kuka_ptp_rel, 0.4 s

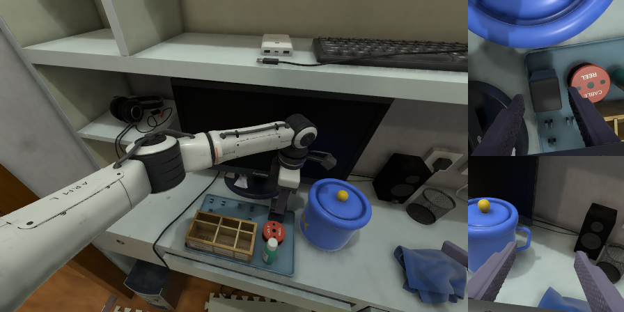R joints -36 35 44 127 86 -52 -35, 418 -392 225, 84 34 -42, 38 -93 0, 81. L joints 75 -3 -82 54 73 -88 -34, 528 -35 103, -1 0 -100, -100 0 1, 61. Torso joints 391. Base. Head 14 42. Camera 151 20 607, 72 18 -67, 24 -97 0

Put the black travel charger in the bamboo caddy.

L: PTP_REL {A1 -2.06, A2 -0.46, A3 -0.98, A4 -1.27, A5 -1.65, A6 2.36, A7 -0.91}
